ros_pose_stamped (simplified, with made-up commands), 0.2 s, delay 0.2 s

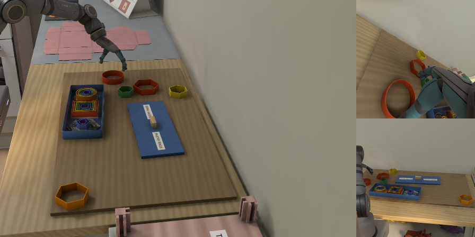R 576 196 937, 0 0 -100, 77 -63 0, 81, tips 13 -18 100, 18 96 100, 4 97 101. Base. Camera 526 -1475 1661, 16 85 -50, 99 -17 3
pose: {position: {x: 0.5759, y: 0.1960, z: 0.9366}, orientation: {x: -0.904, y: -0.428, z: 0.000, w: 0.000}}
gripper: {position: 0.0806}
thumb: {thumb_x: 0.0127, thumb_y: -0.0176, thumb_z: 0.0998}
index: {index_x: 0.0178, index_y: 0.0962, index_z: 0.1005}
middle: {middle_x: 0.0037, middle_y: 0.0966, middle_z: 0.1013}
base: {forward: 0.0000, left: 0.0000, turn_left: 0.000}

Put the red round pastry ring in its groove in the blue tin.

pose: {position: {x: 0.5749, y: 0.1981, z: 0.9131}, orientation: {x: -0.904, y: -0.428, z: 0.000, w: 0.000}}
thumb: {thumb_x: 0.0131, thumb_y: -0.0178, thumb_z: 0.0996}
index: {index_x: 0.0183, index_y: 0.0964, index_z: 0.1003}
middle: {middle_x: 0.0037, middle_y: 0.0964, middle_z: 0.1014}
base: {forward: 0.0000, left: 0.0001, turn_left: 0.000}
